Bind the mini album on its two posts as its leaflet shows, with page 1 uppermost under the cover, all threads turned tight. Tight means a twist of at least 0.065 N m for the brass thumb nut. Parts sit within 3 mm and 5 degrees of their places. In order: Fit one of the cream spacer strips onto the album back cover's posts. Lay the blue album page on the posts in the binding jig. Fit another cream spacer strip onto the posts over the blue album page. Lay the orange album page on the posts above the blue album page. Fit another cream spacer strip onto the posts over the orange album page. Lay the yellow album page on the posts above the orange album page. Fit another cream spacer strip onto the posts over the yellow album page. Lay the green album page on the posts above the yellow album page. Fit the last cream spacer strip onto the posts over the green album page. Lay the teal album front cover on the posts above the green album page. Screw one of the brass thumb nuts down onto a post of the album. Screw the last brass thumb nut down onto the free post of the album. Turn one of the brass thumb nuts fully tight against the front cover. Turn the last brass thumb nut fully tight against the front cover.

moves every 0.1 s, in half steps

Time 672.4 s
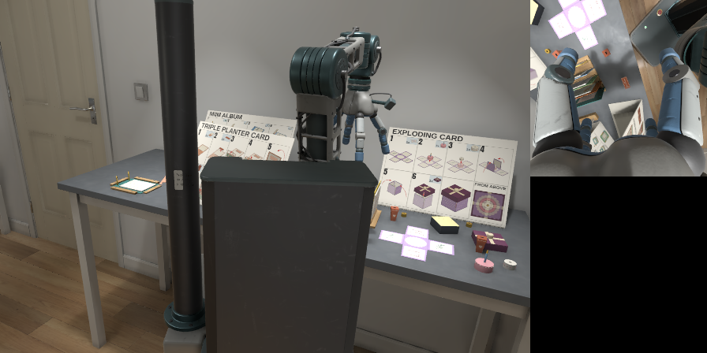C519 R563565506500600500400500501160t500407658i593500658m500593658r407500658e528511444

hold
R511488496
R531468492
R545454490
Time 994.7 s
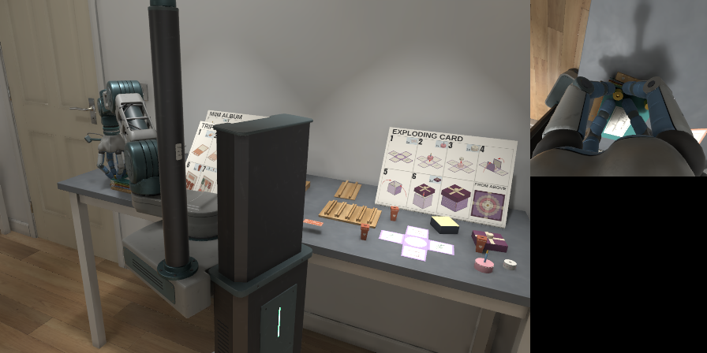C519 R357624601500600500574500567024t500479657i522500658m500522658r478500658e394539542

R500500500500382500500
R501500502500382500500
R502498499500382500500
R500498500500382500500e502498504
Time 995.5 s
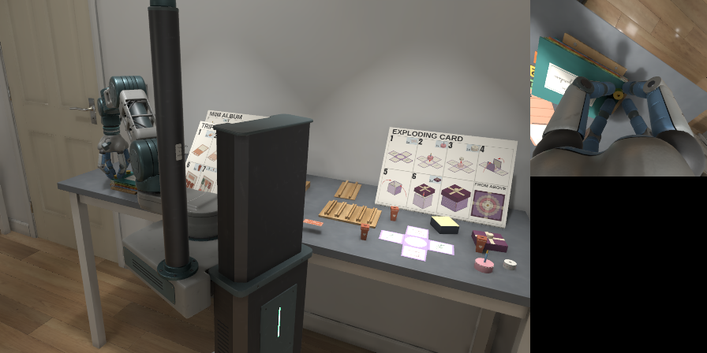C519 R357623601500600500422500562024t500479657i522500658m500522658r478500658e396536544

R500500500499382498500
R500500500500384500500
R500500500500384500500
R502500499500382500500
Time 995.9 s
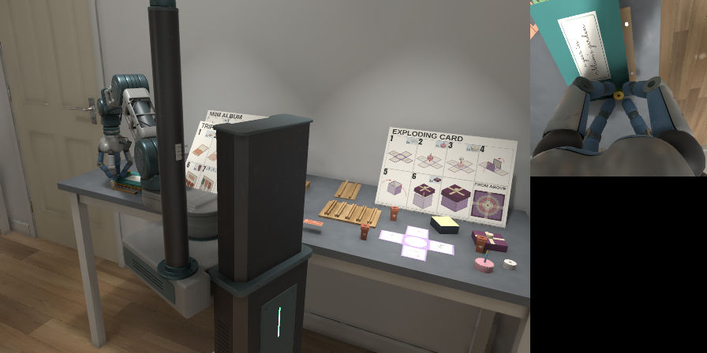C519 R357624601500600500402500481024t500479657i522500658m500522658r478500658e398535546

R500500500500382500500
R500500500500382500500
R500500500500382500500e504498503
R500500500500382500500
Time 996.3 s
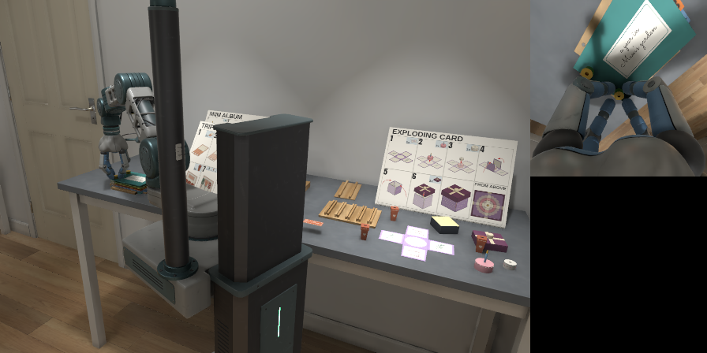C519 R357624601500600500460500408024t500479657i522500658m500522658r478500658e399535548

R500500500500382500500t500505501i494500500m500494500r506500500
R501502502500382500500t500505501
R501502502501408502500t500505500i494500500m500494500r506500500
R499500498501454502500t500507499i494500499m500498499r506500499
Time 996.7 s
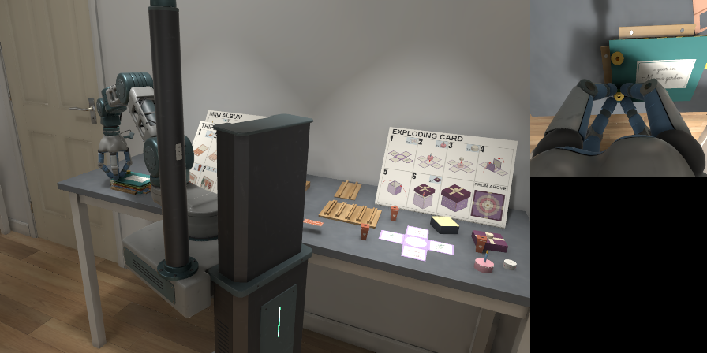C519 R357624601500600500538500408016t500483658i518500658m500518658r483500658e401534549

R500500500500488500500t500507499i499500499m500499499r501500499
Rt500503498i495500497m500493497r505500497
Rt500505496i490500495m500488494r510500495
R502500499500508500500t500508495i486500493m500483492r514500493
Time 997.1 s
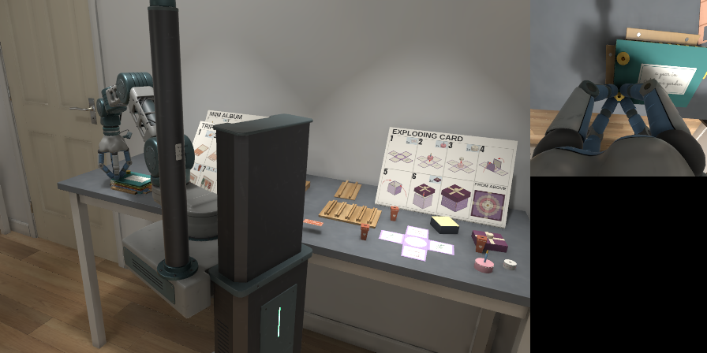C519 R357624601500600500543500410013t500485658i516500657m500517658r484500657e401534549

R502500499500548500500t500508496m500485493
R502498499500590500500
R502498499500610500500
R502498499500616500500
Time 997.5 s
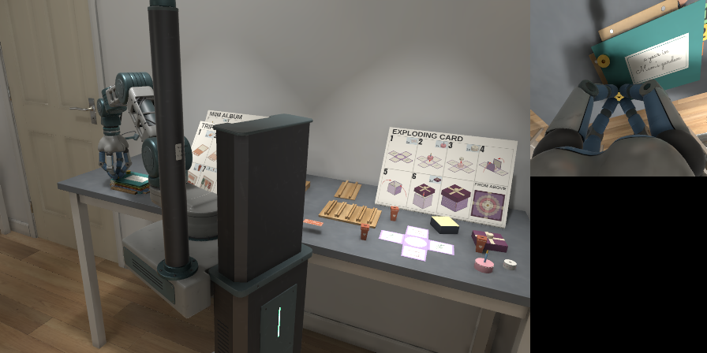C519 R357624601500600500491500400012t500485657i516500657m500516658r484500657e400534548

R502500499500616500500
R504500498500616500500
R504500498500616500500e490506487
R504498498499616498500
